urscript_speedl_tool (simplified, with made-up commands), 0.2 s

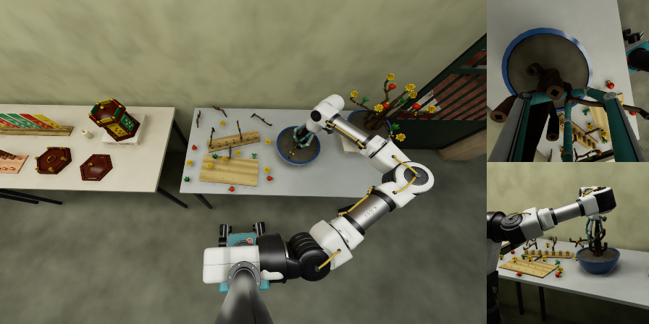R 309 856 514, -17 99 0, -83 -14 -54, 10, tips 0 -8 197, 11 7 198, -11 6 198. Base. Head -3 65. Camera 1045, 0 91 41, 100 0 0

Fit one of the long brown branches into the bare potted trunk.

speedl(in_tool([0.000, 0.006, 0.002, 0.00, 0.00, 0.00]), a=5)
rq_move(239)
set_thumb([0.000, -0.011, 0.003])
set_index([0.016, 0.008, 0.006])
set_middle([-0.015, 0.010, 0.005])
set_base([0.000, 0.000, 0.00])
set_head([0.00, 0.00])
